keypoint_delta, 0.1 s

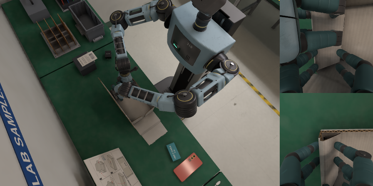R -63 1045 525, 2 100 -3, 59 -3 -81, 27, tips 19 -20 131, 19 23 131, -19 23 131, -19 -20 131. L -108 1021 462, -28 88 38, 52 47 -71, 37, tips 18 28 131, 19 -26 131, -19 -25 131, -19 28 131. Base. Camera 1102, 2 91 40, 100 -2 0

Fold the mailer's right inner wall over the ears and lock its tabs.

R502514498505500493485503520t500506498i500492498m500493498r500509497 L499499501494493510511509486i500507499m500505499r500500500 B500500500
